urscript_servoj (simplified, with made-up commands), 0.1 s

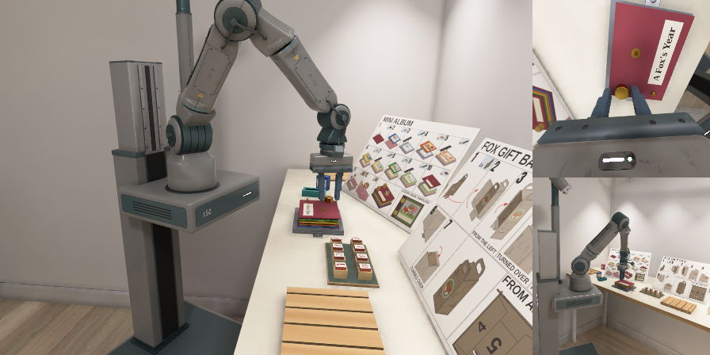R joints 23 35 52 122 -41 43 -71, 451 138 63, -1 0 -100, -80 -60 1, 35. Torso joints 479. Base. Camera 791 -773 370, -50 83 -26, 86 52 0
servoj([0.3938, 0.6190, 0.8995, 2.1296, -0.7187, 0.7476, -1.2311])
rq_move(174)
set_torso([0.479])
set_base([0.000, 0.000, 0.0000])

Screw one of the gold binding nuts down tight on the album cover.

servoj([0.4709, 0.6829, 1.0126, 2.1344, -0.8312, 0.8016, -1.6060])
set_base([0.000, 0.000, 0.0002])
